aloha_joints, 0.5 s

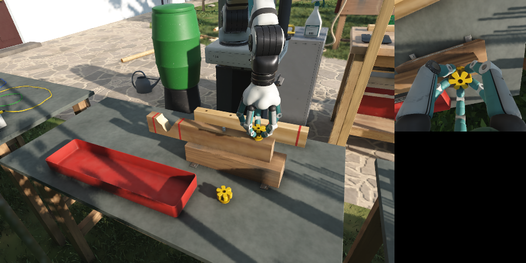R joints -27 35 94 0 51 8, 568 264 174, -1 0 -100, 94 33 -1, 38, tips 0 -29 147, 27 -9 147, 15 22 146, -15 21 146, -28 -9 146. Torso joints 719. Base. Camera 1178 403 584, -72 -41 -56, -46 89 -6
[-0.476, 0.611, 1.649, 0.007, 0.885, 0.138, 0.24, 0.000, -0.029, 0.147, 0.027, -0.009, 0.147, 0.015, 0.022, 0.146, -0.015, 0.021, 0.146, -0.028, -0.009, 0.146, 0.719, 0.000, 0.000, 0.000]

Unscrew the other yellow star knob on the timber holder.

[-0.477, 0.613, 1.643, 0.000, 0.892, -0.926, 0.15, 0.000, -0.015, 0.141, 0.011, -0.005, 0.139, 0.012, 0.008, 0.140, -0.011, 0.009, 0.141, -0.012, -0.004, 0.139, 0.719, 0.000, 0.000, 0.000]
